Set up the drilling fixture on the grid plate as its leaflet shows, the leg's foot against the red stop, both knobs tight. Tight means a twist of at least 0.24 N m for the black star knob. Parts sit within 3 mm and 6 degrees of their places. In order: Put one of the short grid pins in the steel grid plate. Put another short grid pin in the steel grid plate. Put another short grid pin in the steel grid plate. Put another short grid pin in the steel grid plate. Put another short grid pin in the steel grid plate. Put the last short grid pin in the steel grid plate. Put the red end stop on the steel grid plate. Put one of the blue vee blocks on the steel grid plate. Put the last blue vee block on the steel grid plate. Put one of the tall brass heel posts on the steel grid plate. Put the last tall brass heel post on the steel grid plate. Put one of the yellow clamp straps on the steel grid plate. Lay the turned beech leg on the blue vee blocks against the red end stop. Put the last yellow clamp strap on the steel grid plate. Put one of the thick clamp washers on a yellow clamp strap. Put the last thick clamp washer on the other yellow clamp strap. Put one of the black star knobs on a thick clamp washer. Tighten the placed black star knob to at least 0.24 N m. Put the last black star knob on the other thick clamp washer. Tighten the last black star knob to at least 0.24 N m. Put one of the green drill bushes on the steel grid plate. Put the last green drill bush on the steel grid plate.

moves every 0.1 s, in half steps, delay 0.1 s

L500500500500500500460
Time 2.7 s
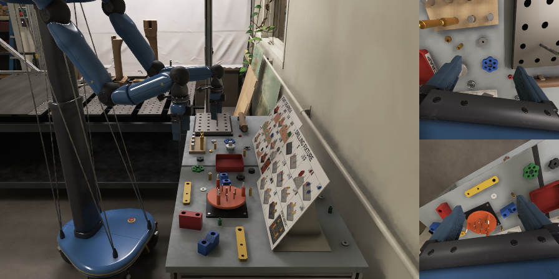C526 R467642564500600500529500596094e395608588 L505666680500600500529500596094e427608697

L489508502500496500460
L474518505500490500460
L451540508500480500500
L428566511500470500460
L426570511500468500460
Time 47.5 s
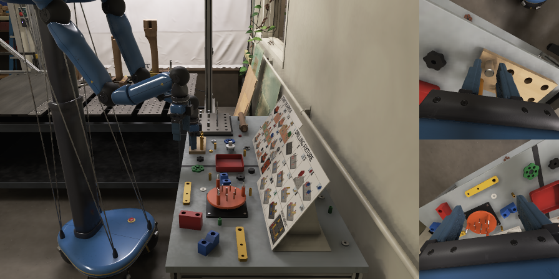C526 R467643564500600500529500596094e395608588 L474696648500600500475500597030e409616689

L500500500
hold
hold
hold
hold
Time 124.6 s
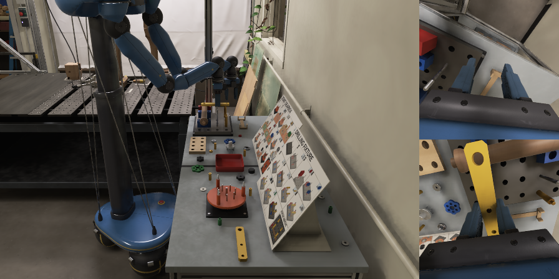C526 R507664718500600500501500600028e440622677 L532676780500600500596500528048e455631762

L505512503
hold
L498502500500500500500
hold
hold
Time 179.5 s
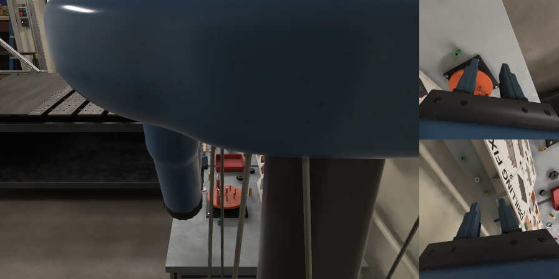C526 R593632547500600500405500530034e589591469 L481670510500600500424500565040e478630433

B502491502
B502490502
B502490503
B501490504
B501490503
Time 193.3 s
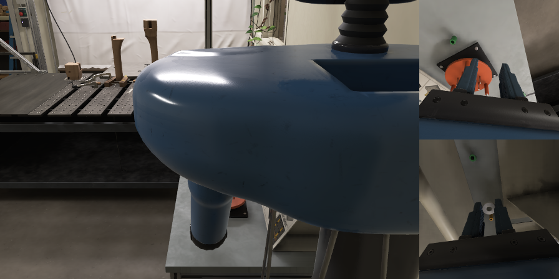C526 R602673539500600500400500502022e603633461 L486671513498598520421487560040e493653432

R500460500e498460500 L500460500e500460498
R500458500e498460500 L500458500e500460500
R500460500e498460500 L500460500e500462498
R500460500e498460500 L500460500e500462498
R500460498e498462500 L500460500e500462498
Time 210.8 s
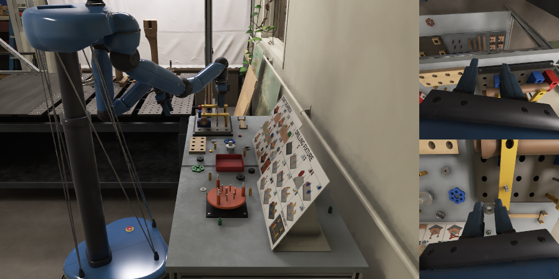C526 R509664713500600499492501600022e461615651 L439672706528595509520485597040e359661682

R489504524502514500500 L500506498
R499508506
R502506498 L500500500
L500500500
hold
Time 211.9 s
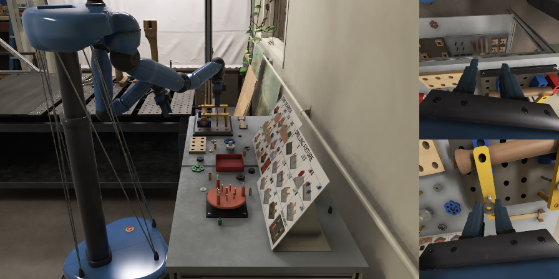C526 R507665717500600500501500600022e461613652 L439673706527596508520486597040e359661682

hold
R500512502
R500524502
R500524500
R500520500
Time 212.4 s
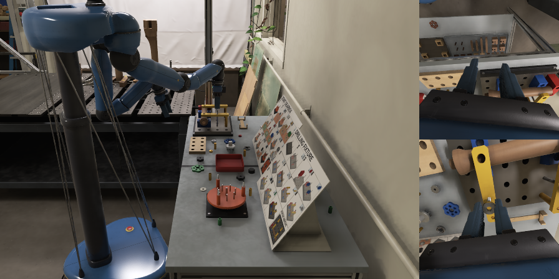C526 R507669717500600500501500600022e461613652 L439673706527596508520486597040e359661682

R500518500
R500516500
R500510500
hold
hold
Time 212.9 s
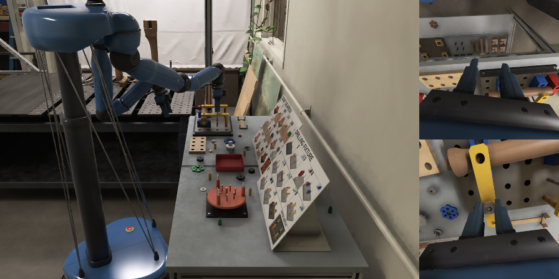C526 R507672717500600500501500600022e461613652 L439673706527596508520486597040e359661682

R498508500
R498516500
R500520500
R500518500500500500512
R500510500
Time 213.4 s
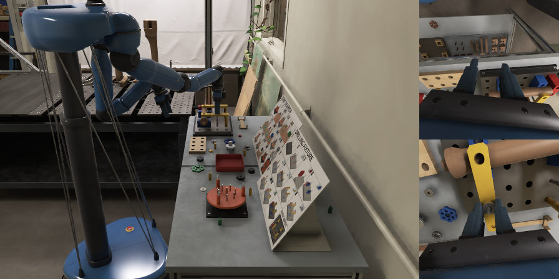C526 R507676717500600500501500600022e461613652 L439673706527596508520486597040e359661682

R500502500
hold
hold
hold
hold
hold
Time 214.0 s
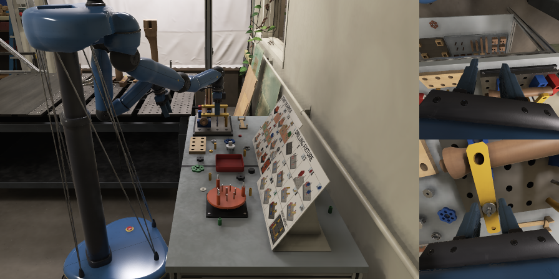C526 R507677717500600500501500600034e461613652 L439673706527596508520486597040e359661682

R500496500
R500478500
R499458494
R501448469
R503446441
R505470411502500498500
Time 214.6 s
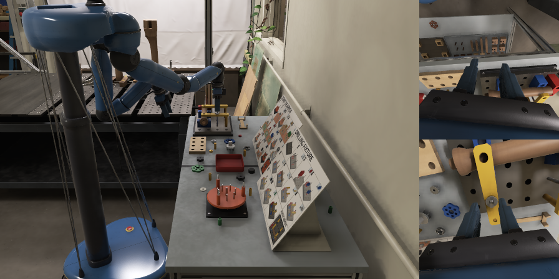C526 R507667713500600500501500600034e460620648 L439674706527596508520486597040e359661682

R506502387505500497500
R507512381508500490500
R511504386516500481500
R511502386517500479500
R510502379512500482500
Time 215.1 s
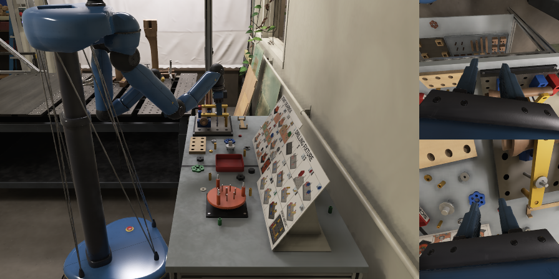C526 R510666683511599511500489599034e451645623 L439673706527596508520486597040e359661682

R511502373508500483500 L504500493500500500510
R512504370503502484500 L513500476500498500500
R510504369499502487500 L529498453498496500500
R510506369494502490500 L545500424496494499500
R510508367492502492500 L556504402494492499500
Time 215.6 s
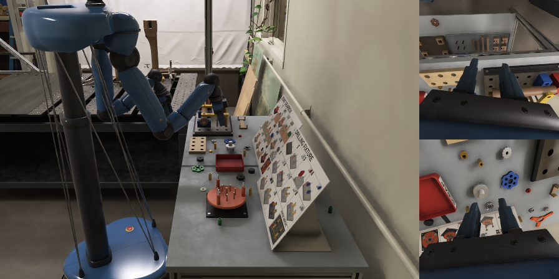C526 R512666648525595516499484599034e441656602 L444673698527596508518487597050e363661684

R509510367491502494500 L560506392492492498500
R509510367491502496500 L561508390490492500500
R509512365489502495500 L559510390489490504500
R507514364488502497500 L558514392490490508500
R507514366487502501500 L558518392490492510500
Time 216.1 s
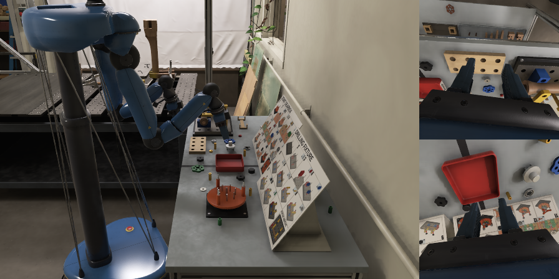C526 R515669611530595508500492600034e433659591 L461676668525597503509494599050e382660681

R507514366487502503500 L558520392491492514500
R507516366487502505500 L556524393494490519500
R504514378489502506500 L555526395497490522500
R504506405491502504500 L553526397499490522500
R503504437493500503500 L549522406500492518500
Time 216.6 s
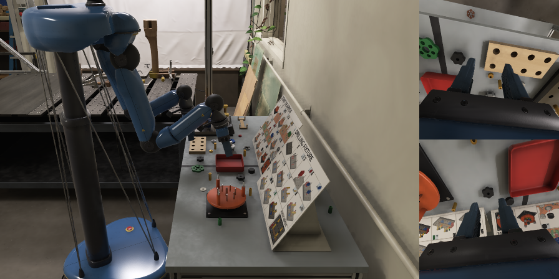C526 R516673576526596498501501600034e434659584 L476683638508600501500499600050e406651667

R500508471495500503500 L538514427497494512500
R499508494 L524508454497496505500
R500502502500500502500 L512508482498498502500
L504508499
hold
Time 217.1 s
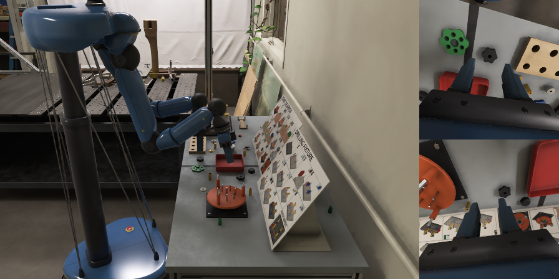C526 R516674571524597496501504600034e435659584 L484686624500600501496499600050e415644660

L500502502
R500500498
hold
L500504500
L500516500
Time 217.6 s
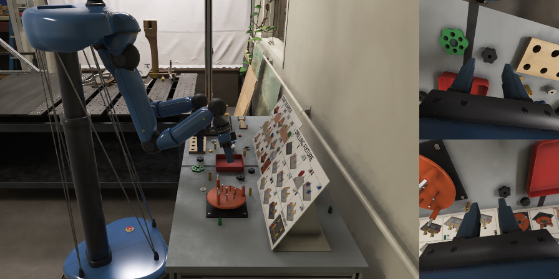C526 R516674570524597496501504600034e435659584 L484687624500600500496500600050e415644660

L500532502500502500500
L498550502
L498556502500502500500
L500548500
L500534500
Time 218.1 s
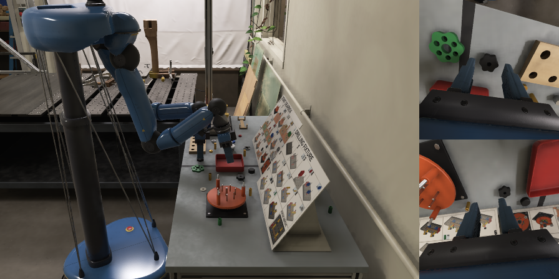C526 R516674571524597496501504600034e435659584 L484699624499600500498500600050e413645661

L500520500
L500510500
hold
hold
L500498500500500500460
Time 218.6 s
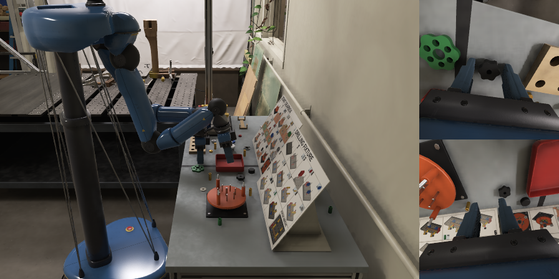C526 R516674571524597496501504600034e435659584 L484703624500600500498500600050e413646661

L500498500500500500460
L500500500500500500460
hold
L500500500500500500460
L500498500498500500490
L500498500498500500490
L498500502500500500490
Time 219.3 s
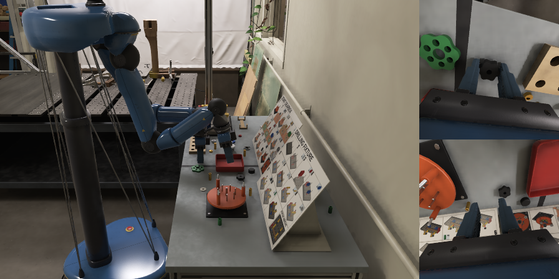C526 R516674571524597496501504600034e435659584 L484703624500600500498500600035e413646661

hold
hold
hold
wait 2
L500470500
R502500502500498500516 L500440500
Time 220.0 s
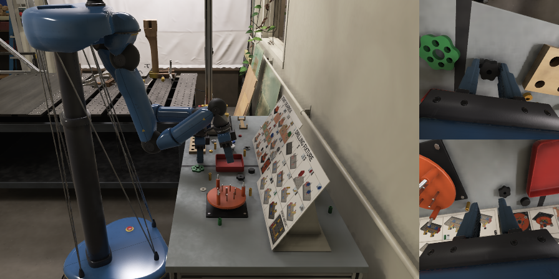C526 R517674571524597496501504600034e435659584 L484700625500600500498500600035e413646661

R510506508497488503500 L500430500
R523516515496474509500 L501434506500496500500
R541534527494454517500 L508444537500474500500
R551546538495440523500 L515456571500450500500
R547542537497446524500 L520464594498432498500
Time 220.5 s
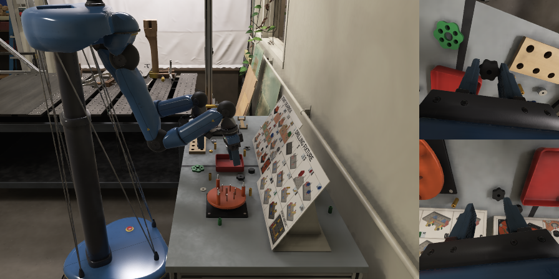C526 R525681576512599499468505595050e445656584 L485683633501600499478501597035e414646664

R535530526500460518500 L523466609495420493500
R517516514501478513500 L522466613494416489500
R501508504 L522468613493418486500
R496504499500500502500 L522468613492418488500
R498502500500500500500 L522470613492416490500
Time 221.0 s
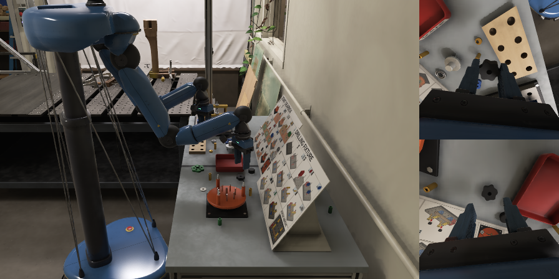C526 R529687580501600500450501587050e453653585 L492674664512599497415512552035e413649677

L524472614492418490500
R500500500 L526474614492418492500
L524474614491418496500
L522474615490418498500
L520478615490418498500
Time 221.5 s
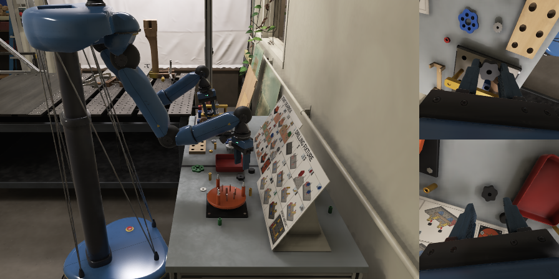C526 R529687580502600500450501586050e453653585 L499667696519598501405518474035e417647689

L520480615490418500500
L518484614490416506500
L519490613490416510500
L517496612490418516500
L515498612489418522500
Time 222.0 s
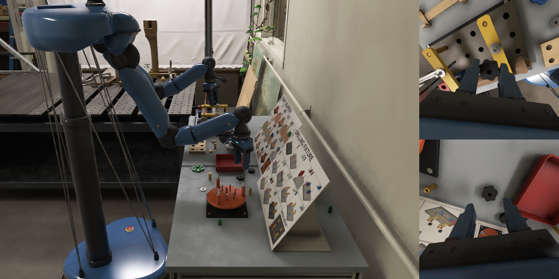C526 R529687580502600500450501586050e453653585 L503664728508600503453506412035e428635704

L517498612491418514500
L517498608497420505500
L514496587500434502500
L511494562500454500500
L508500530502476498500
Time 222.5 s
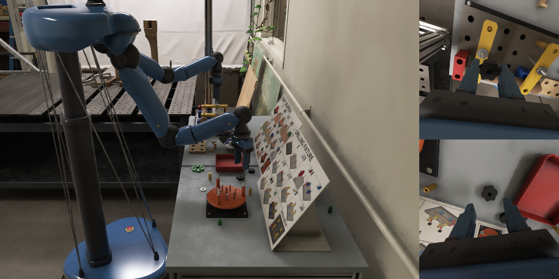C526 R529687580502600500450501586050e453653585 L507663755499600499518499402035e437617719

L503506507
hold
hold
hold
hold
L500512500
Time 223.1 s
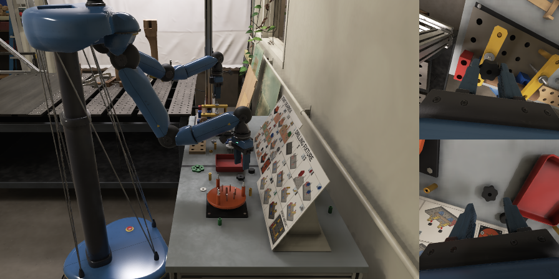C526 R529687580502600500450501586050e453653585 L508664755500600500521500402035e437617720

L500522498
L498524498
L498520500
L500518500
L500518500
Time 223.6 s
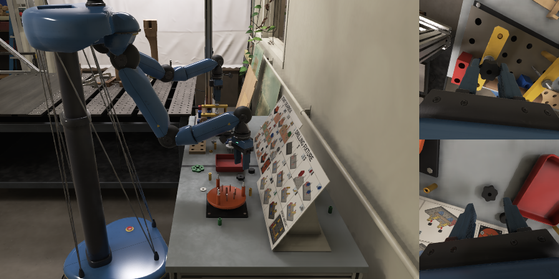C526 R529687580502600500450501586050e453653585 L508670755500600500521500402035e437618719

L498518500
L500518500
L500510500
hold
hold
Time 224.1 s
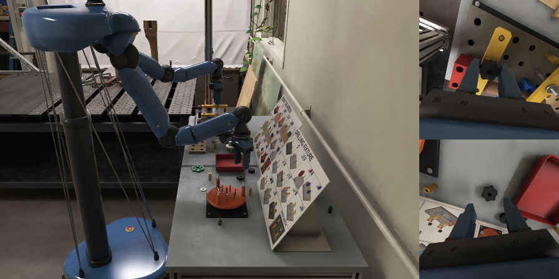C526 R529687580502600500450501586050e453653585 L508673755500600500521500402035e436619719

L500504500500546500500
L500504500500592500500
L500504500500606500500
L500504500500608500500
L500504500500610500500
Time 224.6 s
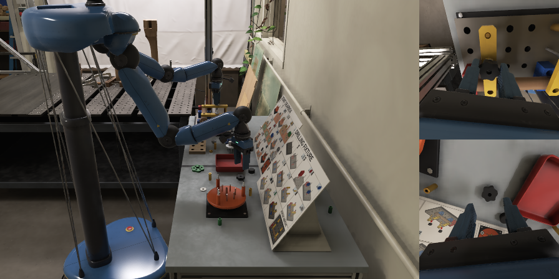C526 R529687580502600500450501586050e453653585 L508673755500600500457500410035e436619719

L500504500500610500500
L500504500500608500500
L500504500500608500500
L500504500500610500500
L500504500500610500500
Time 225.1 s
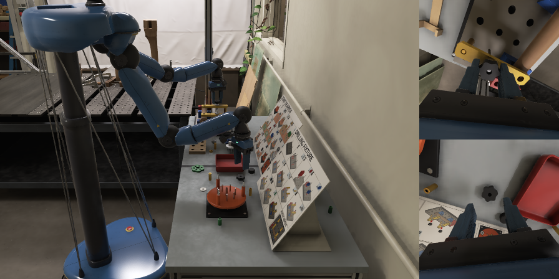C526 R529687580502600500450501586050e453653585 L508673755500600500400500491035e436618719

L500504500500608500500
L500504500500608500500
L500504500500608500500
L500504500500608500500
L500504500500610500500
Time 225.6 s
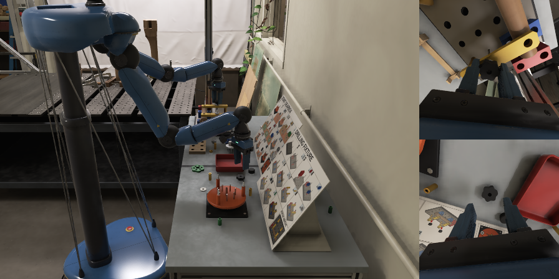C526 R529687580502600500450501586050e453653585 L508673755500600500442500581035e437618719

L500504500500610500500
L500504500500608500500
L500504500500608500500
L500504500500610500500
L500504500500610500500
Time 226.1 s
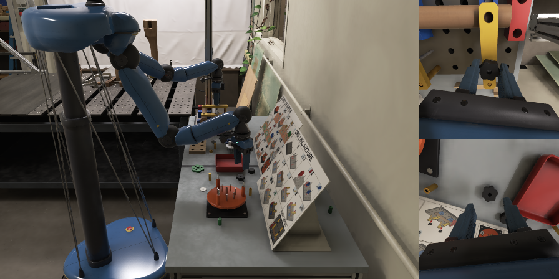C526 R529687580502600500450501586050e453653585 L508673755500600500541500591035e437618719

L500504500500608500500
L500504500500608500500
L500504500500610500500
L500504500500610500500
L500504500500608500500
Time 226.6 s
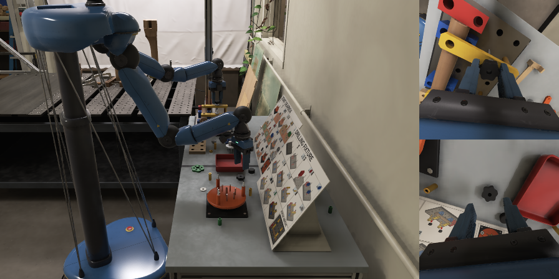C526 R529687580502600500450501586050e453653585 L508673755500600500599500511035e437618719

L500504500500608500500
L500504500500610500500
L500504500500602500500
L500504500500562500500
L500504500500522500500
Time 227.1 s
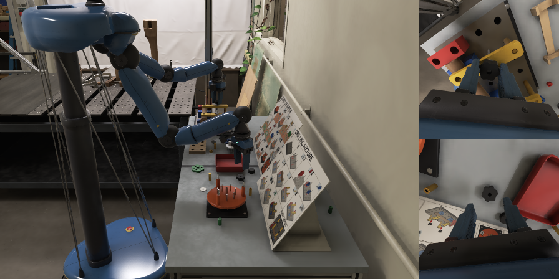C526 R529687580502600500450501586050e453653585 L508673755500600500566500424035e436619719

hold
hold
L500504500500500500511
hold
hold
hold
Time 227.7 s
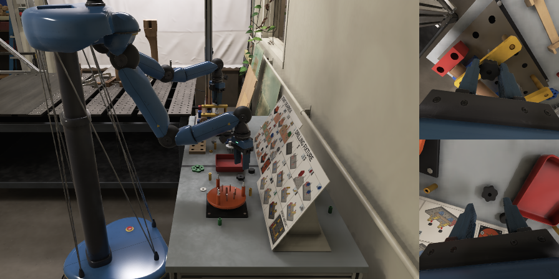C526 R529687580502600500450501586050e453653585 L508674755500600500562500422046e436619719

hold
hold
L500498500500492500500
L500496500500452500500
L500494500500410500500
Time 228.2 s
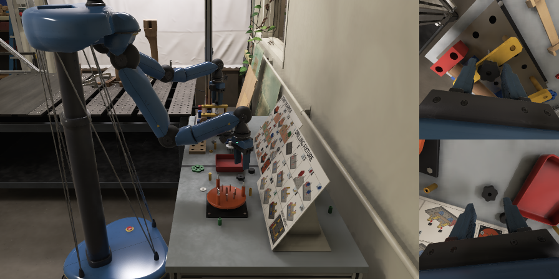C526 R529687580502600500450501586050e453653585 L508674755500600500574500433046e437618719

L500496500500392500500
L500498500500388500500
L498500500500386500500
L498500500500386500500
L500500500500388500500
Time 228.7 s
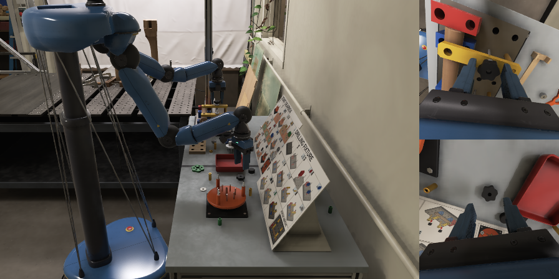C526 R529687580502600500450501586050e453653585 L508674755500600500594500534046e436619719

L500500500500388500500
L500498500500388500500
L500498500500388500500
L500500500500388500500
L498500500500386500500
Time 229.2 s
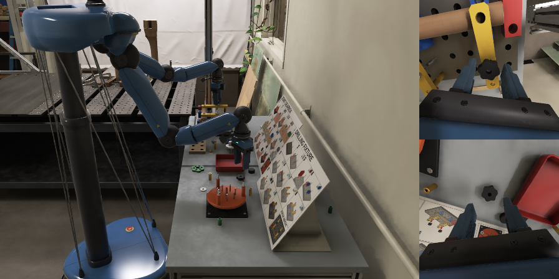C526 R529687580502600500450501586050e453653585 L508674755500600500514500599046e437618719

L498500500500386500500
L500500500500388500500
L500498500500388500500
L500498500500388500500
L498500500500388500500
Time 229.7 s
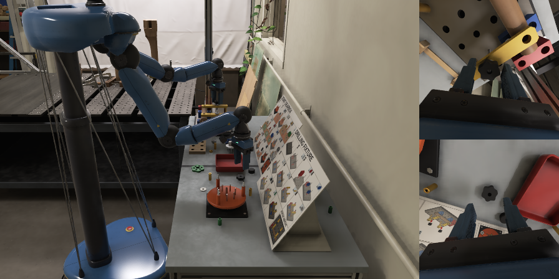C526 R529687580502600500450501586050e453653585 L508673755500600500419500558046e437618719

L500500500500386500500
L500500500500386500500
L500498500500388500500
L498500500500388500500
L498500500500388500500
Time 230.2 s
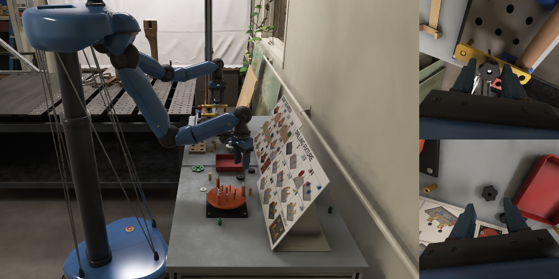C526 R529687580502600500450501586050e453653585 L508673755500600500411499455046e437618719

L500500500500388500500
L500498500500394500460
L500498500500434500460
L500500500500478500460
L500500500500498498460
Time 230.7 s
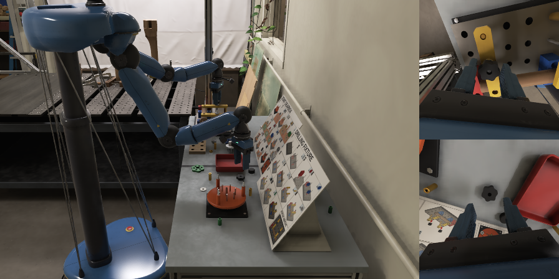C526 R529687580502600500450501586050e453653585 L508673755499600499464499407036e437618720

L500500500502502498490
L500500500502502500490
L500500500500508500490
L500500500500548500500
L500500500500592500500
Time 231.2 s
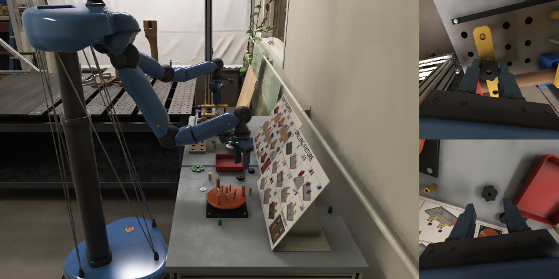C526 R529687580502600500450501586050e453653585 L508673755500600500449500414035e437618719

L500500500500610500500
L500500500500612500500
L500500500500612500500
L500500500500612500500
L500500500500614500500
